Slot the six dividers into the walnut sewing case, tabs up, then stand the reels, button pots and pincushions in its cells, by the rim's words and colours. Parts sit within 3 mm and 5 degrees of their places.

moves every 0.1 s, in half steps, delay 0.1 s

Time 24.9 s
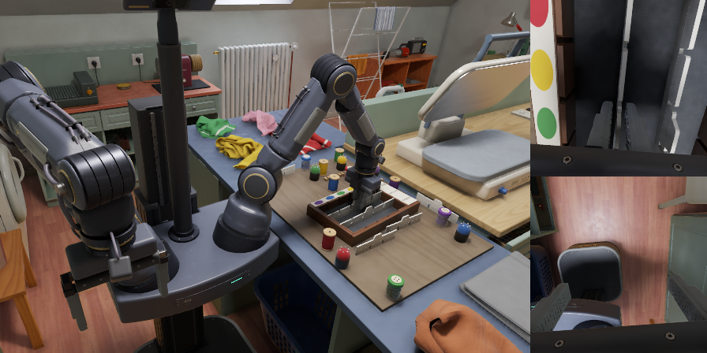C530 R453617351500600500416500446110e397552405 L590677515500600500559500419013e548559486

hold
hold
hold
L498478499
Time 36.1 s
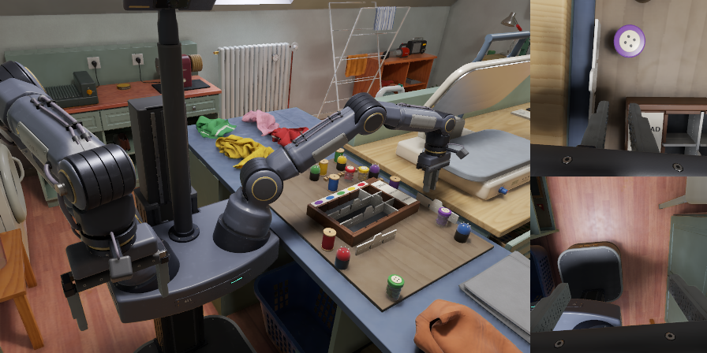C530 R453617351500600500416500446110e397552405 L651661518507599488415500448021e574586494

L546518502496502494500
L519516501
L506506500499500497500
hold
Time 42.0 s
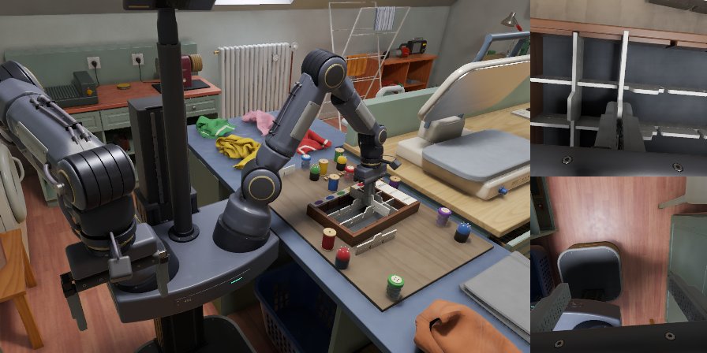C530 R453617351500600500416500446110e397552405 L598670512510599487420500441003e543557492

L497520501
L498522499
L498520499
L497514501
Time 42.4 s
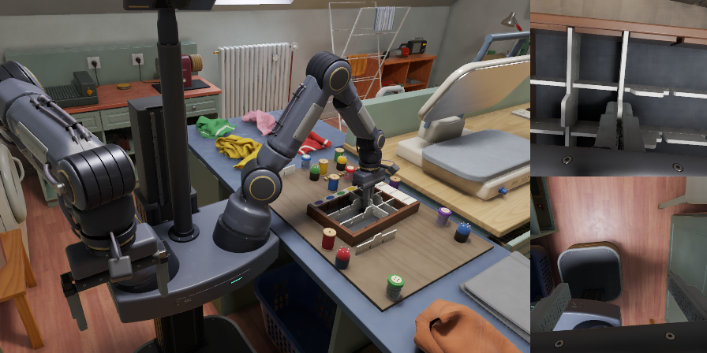C530 R453617351500600500416500446110e397552405 L597675512510599486419500441003e546559492

L499508502
hold
L498502499
hold
hold
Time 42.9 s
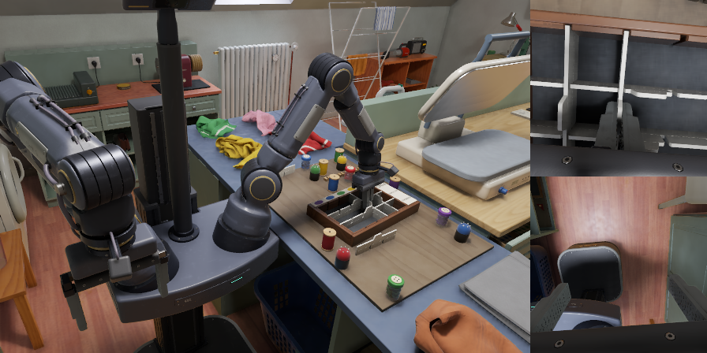C530 R453617351500600500416500446110e397552405 L597676512510598486419500441003e547560492

L498502499500500500510
hold
hold
hold
hold
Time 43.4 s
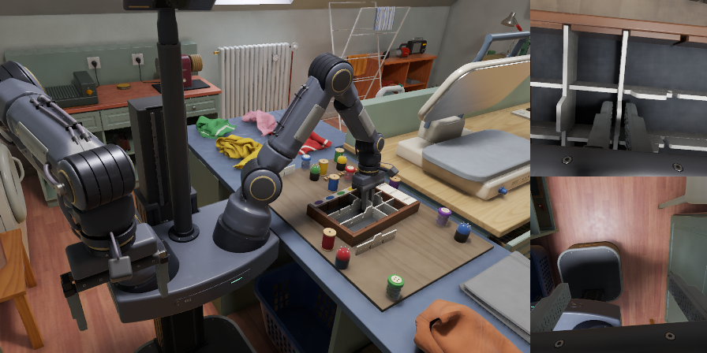C530 R453617351500600500416500446110e397552405 L597677512510598486419500441013e548560492

hold
hold
hold
hold
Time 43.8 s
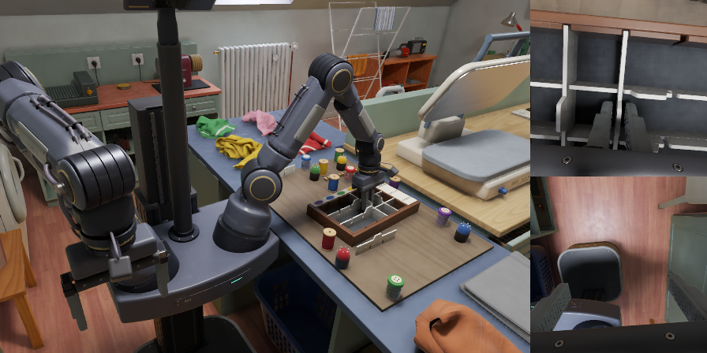C530 R453617351500600500416500446110e397552405 L597677512510598486419500441013e548560492

L497474501
L497450503500498500500
L484428513500492500500
L469422525502482501500
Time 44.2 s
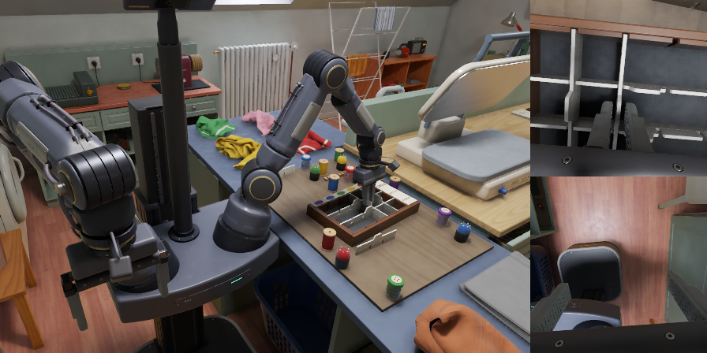C530 R453617351500600500416500446110e397552405 L597670512510599486420500440013e544558492

L455444537504472501500
L444476541503466503508
L440494546500464504500
L440498546501464503500
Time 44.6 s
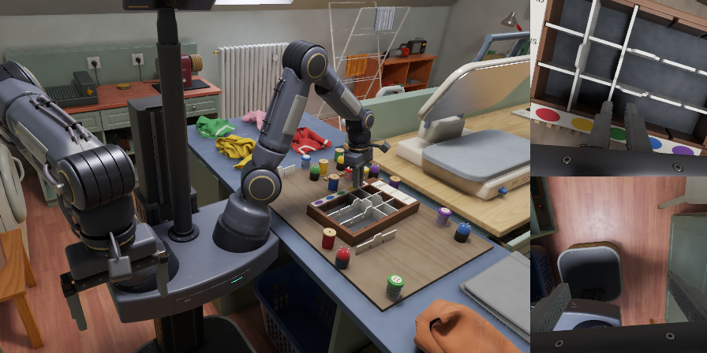C530 R453617351500600500416500446110e397552405 L587660520512599491435500424014e530552492

L442500547503464503500
L440500548502462505500
L440500548502462505500
L442498547503464503500
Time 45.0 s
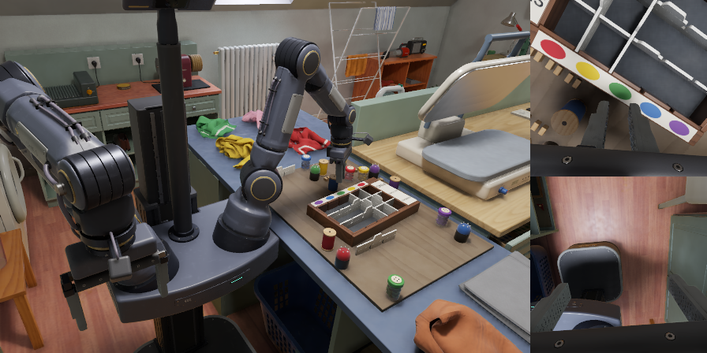C530 R453617351500600500416500446110e397552405 L574660531511599495459500409021e526551492

L440498546501464503500
L440500546500464504500
L440500548500464504500
L442500547500464504500
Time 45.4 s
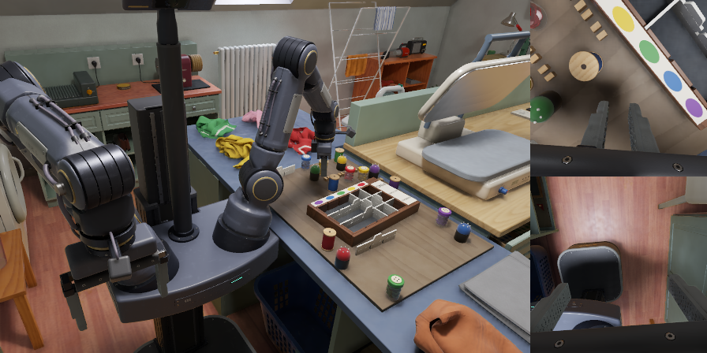C530 R453617351500600500416500446110e397552405 L561660541509600499486500401021e524551491

L442500547500462504500
L442500549500462504500
L440500548500464504500
L440500546500464504500
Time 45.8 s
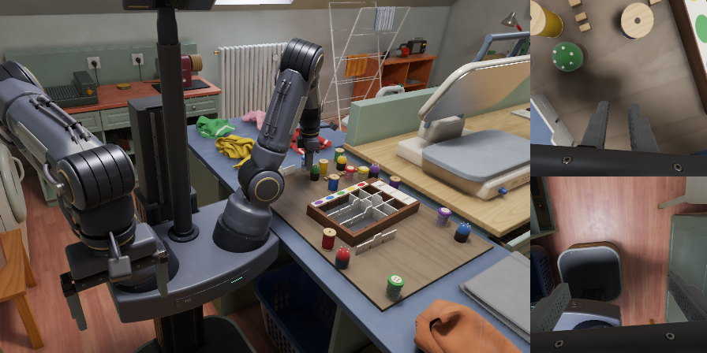C530 R453617351500600500416500446110e397552405 L548660551506600501514500401021e528552492

L440500546498464506500
L440500546498464506500
L442502547499464504500
L443506545499464504500
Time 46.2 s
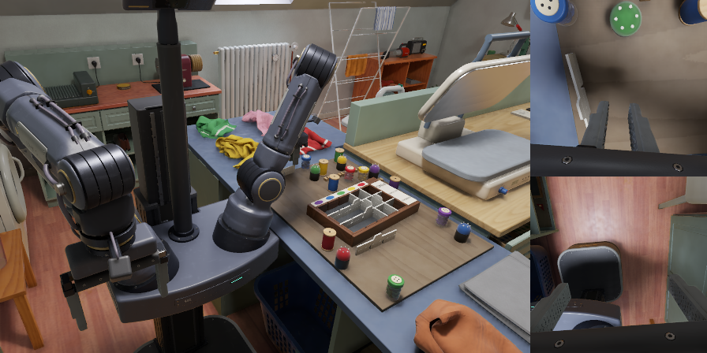C530 R453617351500600500416500446110e397552405 L535660561502600501541500409021e538556496

L449514539499468504500
L459518532499474502500
L473520520500484500500
L488520510500494500500
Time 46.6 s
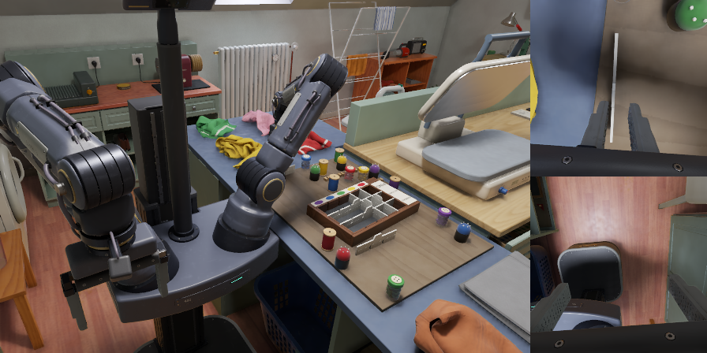C530 R453617351500600500416500446110e397552405 L526663569500600500560500420021e547564505

L497512503
hold
hold
hold
hold
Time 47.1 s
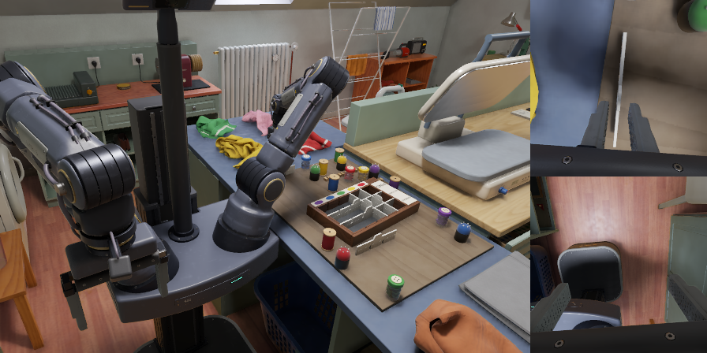C530 R453617351500600500416500446110e397552405 L525666570500600500561500421021e549566508

hold
L501500498
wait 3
L500514500
L499530502
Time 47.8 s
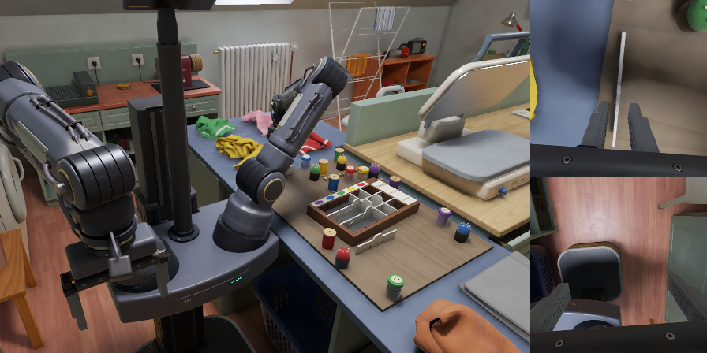C530 R453617351500600500416500446110e397552405 L525666570500600500561500421021e549566508

L497538501
L498538499
L499536497
L499530497
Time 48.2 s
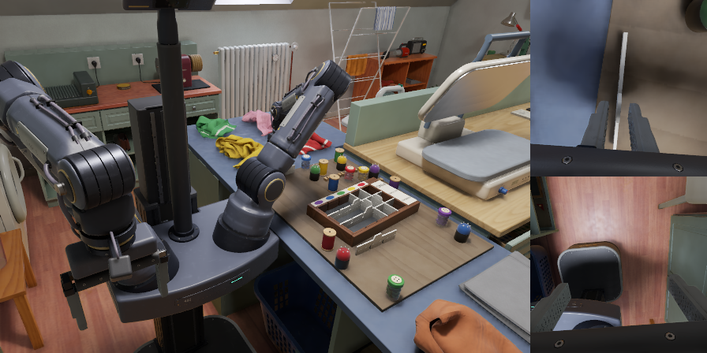C530 R453617351500600500416500446110e397552405 L525673570500600500561500421021e552570511

L500522500
L499512502
L498506499
L498502499
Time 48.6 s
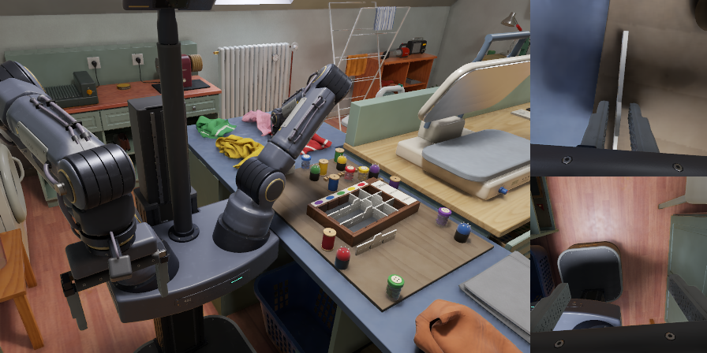C530 R453617351500600500416500446110e397552405 L525678570500600500561500421021e553573514

hold
L500498500500500500478
hold
hold
hold
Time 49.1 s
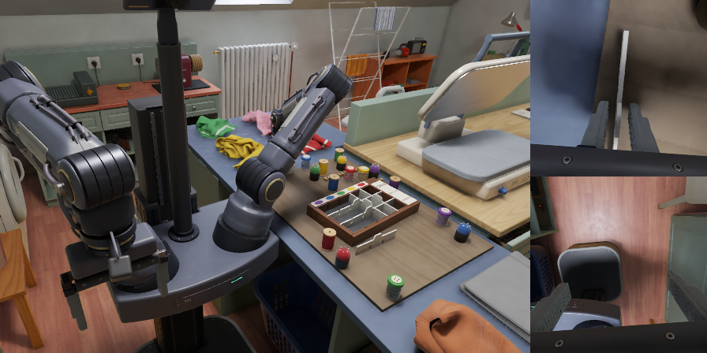C530 R453617351500600500416500446110e397552405 L525679570500600500561500421021e553573514

hold
hold
hold
hold
L498474499
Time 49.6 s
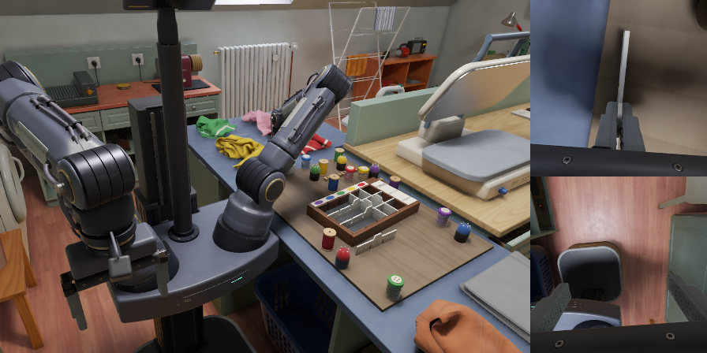C530 R453617351500600500416500446110e397552405 L525679570500600500561500421003e553573514

L502446494500502500500
L518426481500512500500
L531422467500524500500
L541440453501532498500
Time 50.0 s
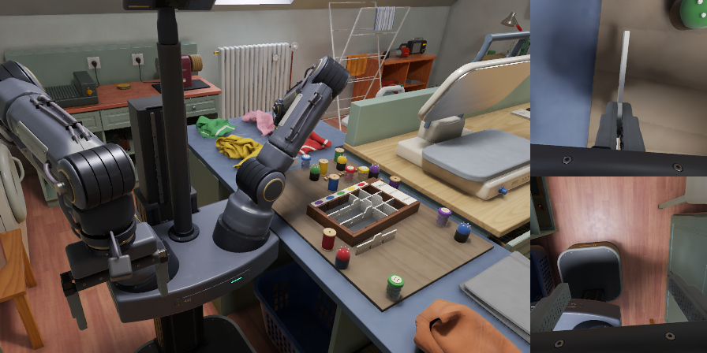C530 R453617351500600500416500446110e397552405 L528667567500600500556500417003e549566507

L547464447501536498500
L550484444500538500500
L552494445500538500500
L552500445501538498500
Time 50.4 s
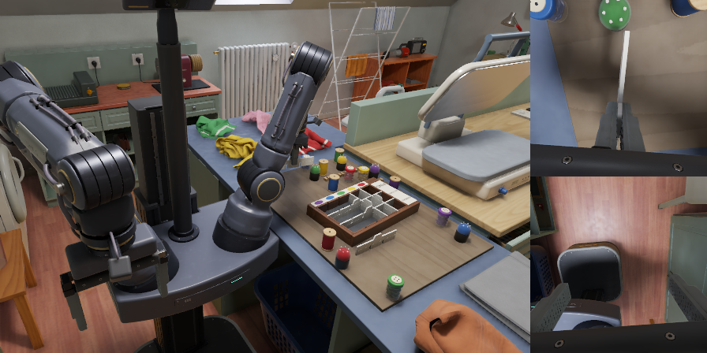C530 R453617351500600500416500446110e397552405 L538660556501600501531501405003e535554494

L552500445499538497500
L550500446499538497500
L550500444499540497500
L552498445499538497500
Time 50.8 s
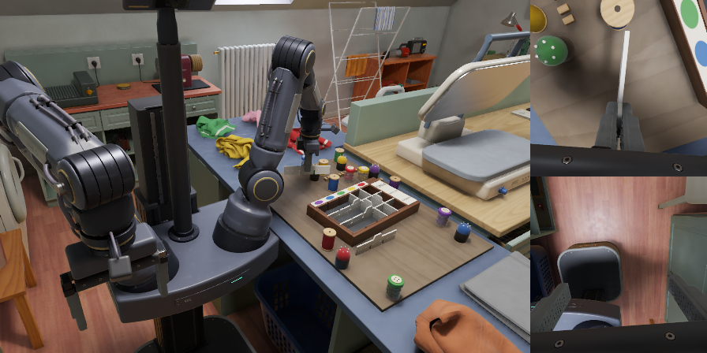C530 R453617351500600500416500446110e397552405 L549660544502600501502500400003e523550491

L552498445499538497500
L552500445499540497500
L550500444499538497500
L550498444499538497500
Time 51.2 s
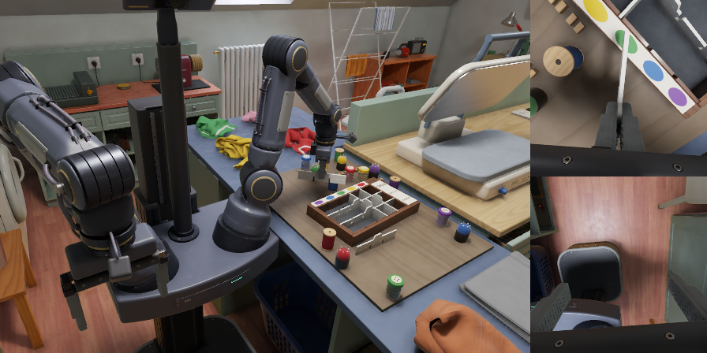C530 R453617351500600500416500446110e397552405 L561660531504600499473500404003e518549491

L550498446498538499500
L552500445498538499500
L552500447499538497500
L550500446499538497500
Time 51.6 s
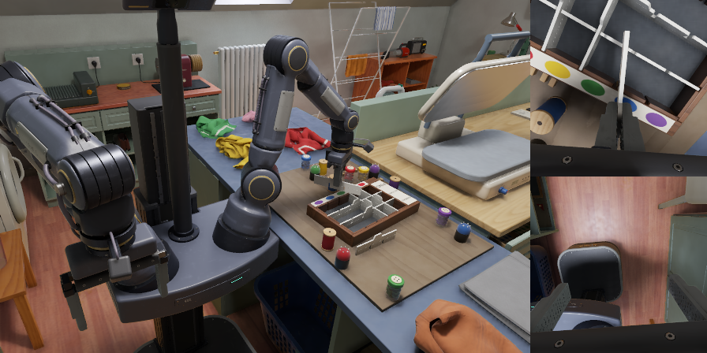C530 R453617351500600500416500446110e397552405 L572660519504600497447500415003e518550492

L547502447499538497500
L543506454499532497500
L538510461500528500500
L529514468500522500500
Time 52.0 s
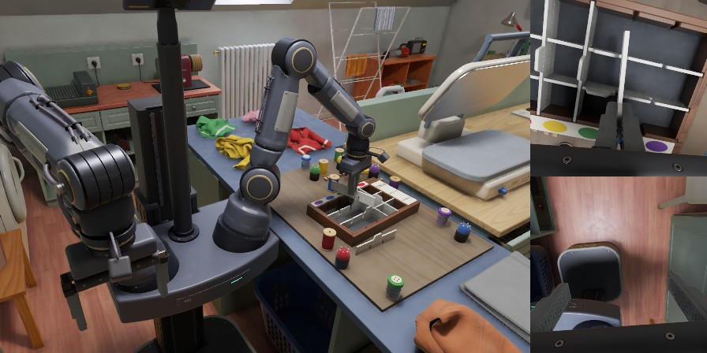C530 R453617351500600500416500446110e397552405 L583661508504600496426500432003e523551493

L521518478498516499500
L511518487498510499500
L504514495
L498508499
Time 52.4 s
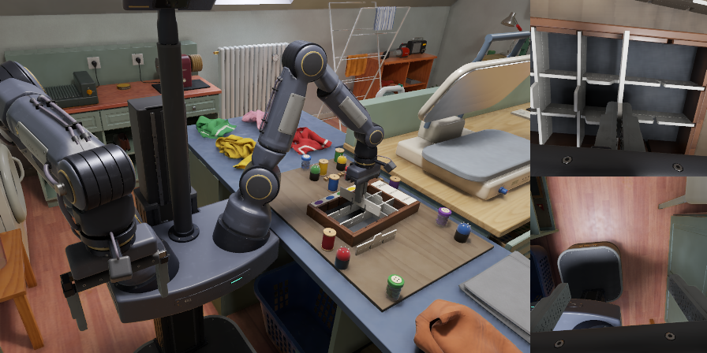C530 R453617351500600500416500446110e397552405 L587665504503600495419500441003e530552492

L497502501
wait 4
L497498501
hold
hold
L497504503
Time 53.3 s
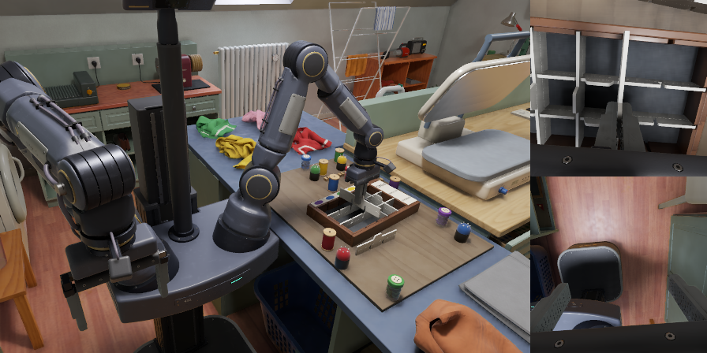C530 R453617351500600500416500446110e397552405 L587666504504600495419500441003e530552492

L495508502
L497512501
L499510502
L497506503
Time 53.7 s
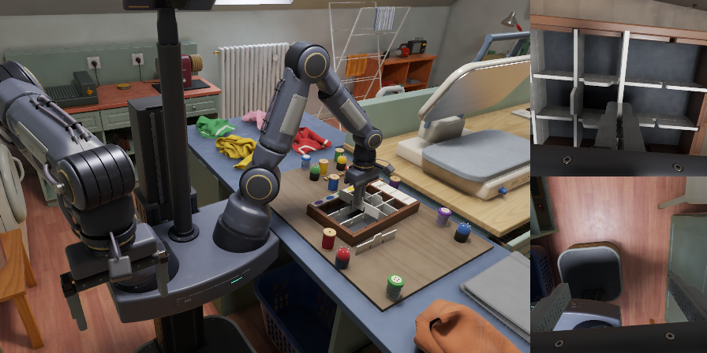C530 R453617351500600500416500446110e397552405 L586668504504600495419500441003e532553492

L494504504
L497504503502500501500
L497504503505500504500
L497506501505500504500
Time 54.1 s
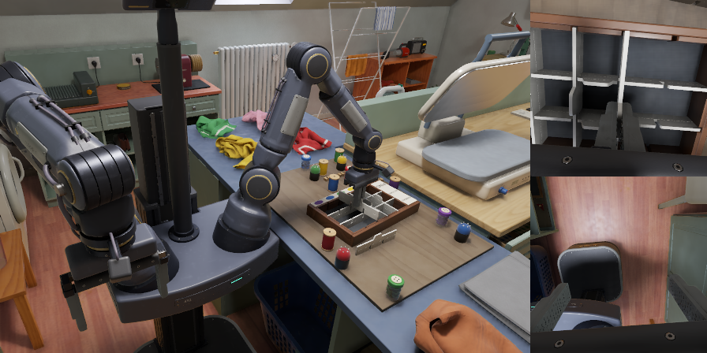C530 R453617350500600500416500446110e397552405 L586669504503600496419500441003e533553492

L497506501505500504500
L497510501
L497514501504500501500
L497518501502500501500
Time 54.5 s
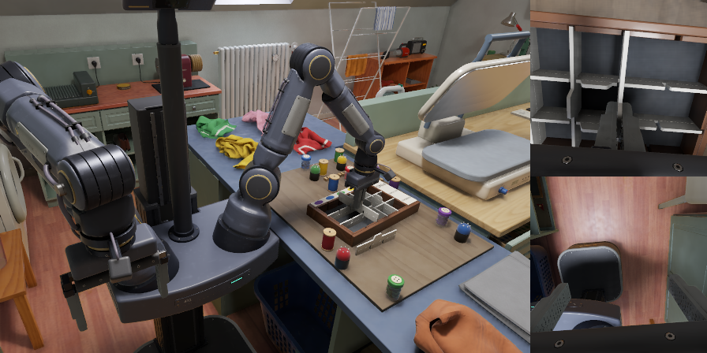C530 R453617350500600500416500446110e397552405 L586670504500600499419500441003e535554491

L497522501
L499524502
L499522502
L497516501
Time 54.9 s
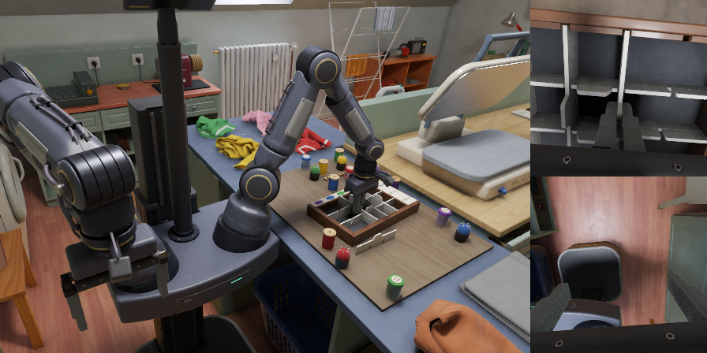C530 R453617351500600500416500446110e397552405 L586675504500600500419500441003e539555491

L497508501
L497504501
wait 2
L497502501501500503510
hold
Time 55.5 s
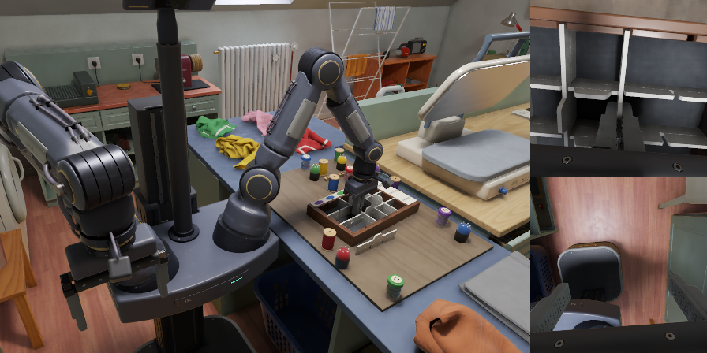C530 R453617351500600500416500446110e397552405 L586677504501600499419500441003e540556490

hold
hold
hold
hold
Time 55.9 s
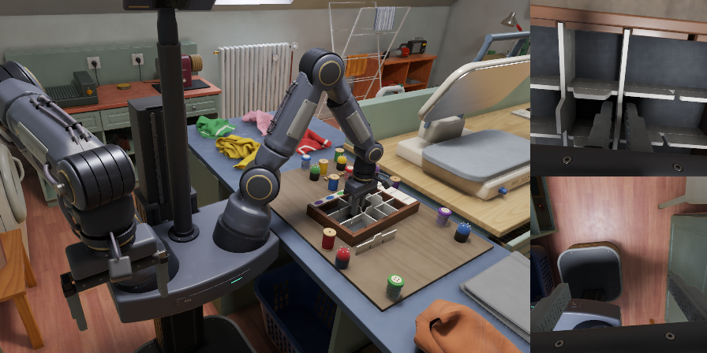C530 R453617351500600500416500446110e397552405 L586677504500600499419500441013e541556490

hold
hold
L498476499
L498448499
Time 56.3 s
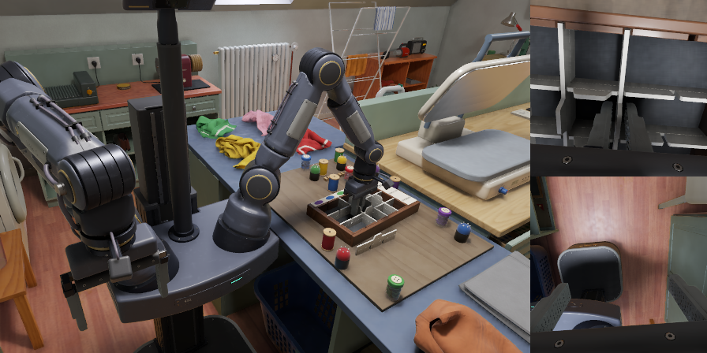C530 R453617351500600500416500446110e397552405 L586677504499600500419499441013e541556490

L500426494501490498500
L503422486500480500500
L505444476500472500500
L506474472500466500508
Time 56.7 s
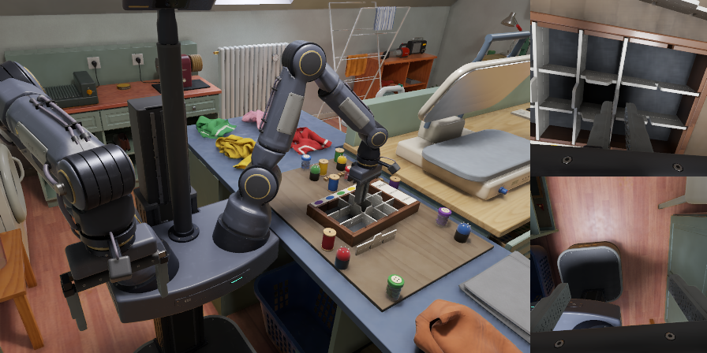C530 R453617351500600500416500446110e397552405 L587662502500600500426500433013e529552492

L507494470500462500500
L507498469500460500500
L505500470500462500500
L505498470500462500500
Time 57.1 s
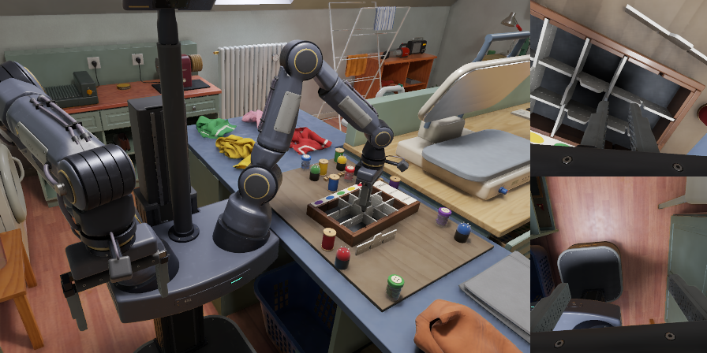C530 R453617351500600500416500446110e397552405 L588660495500600500447500415021e528552493

L505498470500462500500
L507500470498462499500
L507500470498464499500
L507500470500464500500
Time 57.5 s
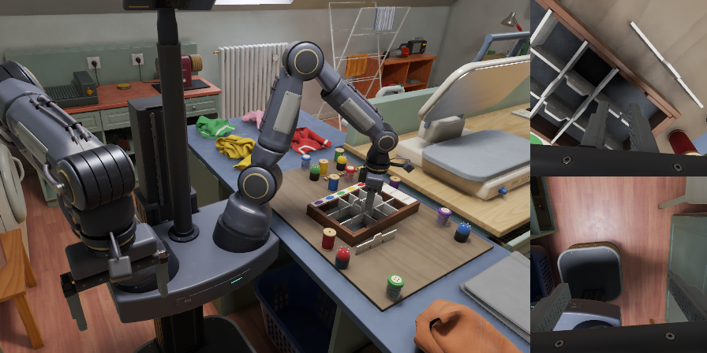C530 R453617351500600500416500446110e397552405 L590660489500600500474500404021e529552492

L505498470500462500500
L504498472500462500500
L504498472500462500500
L507500470500462500500
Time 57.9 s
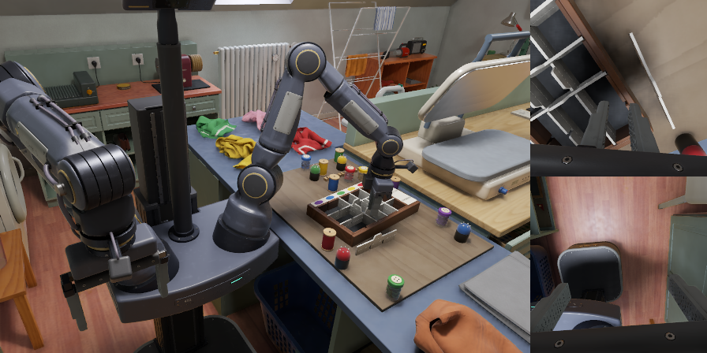C530 R453617351500600500416500446110e397552405 L591660482500600501502501400021e531552492

L507500470498462499500
L505500470498462499500
L505502470500462500500
L506504472500464500500
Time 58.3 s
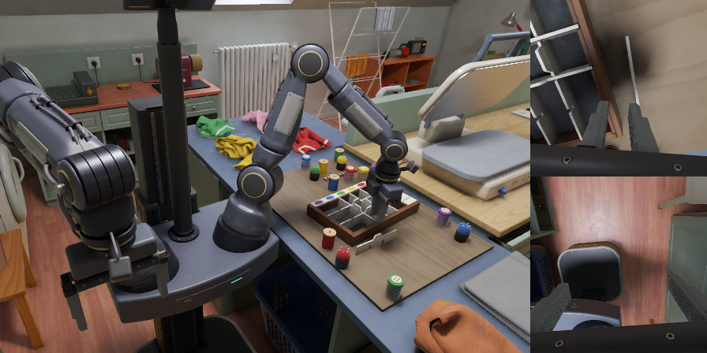C530 R453617351500600500416500446110e397552405 L593660475500600500530500405021e533553491

L505512476500468500500
L503516480500474500500
L500520489500484500500
L500520496
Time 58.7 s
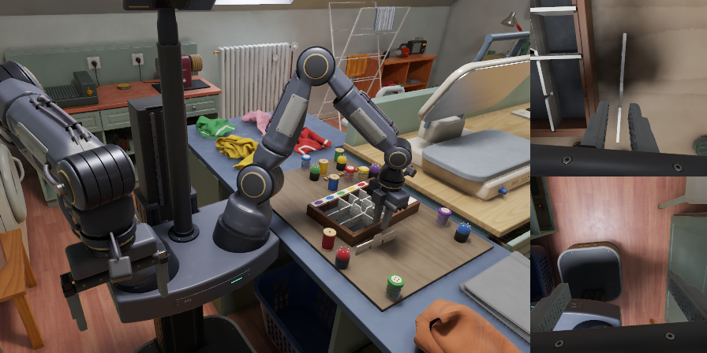C530 R453617351500600500416500446110e397552405 L594663470499600501550501414021e537554489

L498512499
hold
hold
L499514502
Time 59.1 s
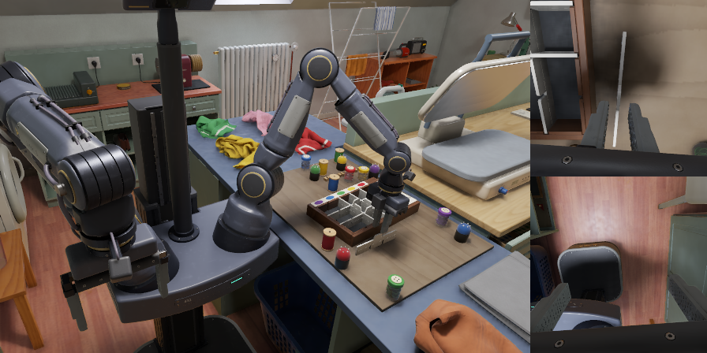C530 R453617351500600500416500446110e397552405 L594666470499600501552501414021e539555488

L499530502
L499538502
L497536501
L497534501e522512498
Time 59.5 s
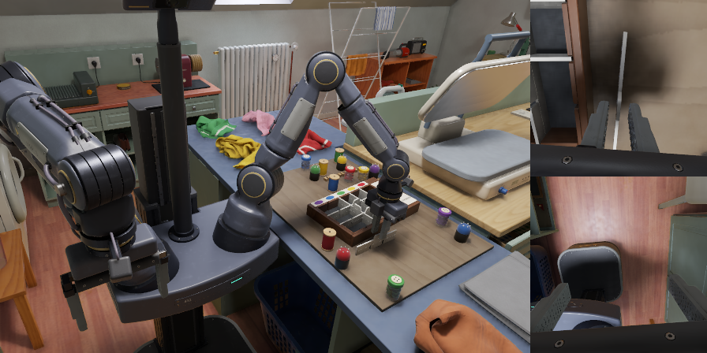C530 R453617351500600500416500446110e397552405 L594672470499600501551501414021e542556486

L497530501
L499520502
L499512502499498497500
hold
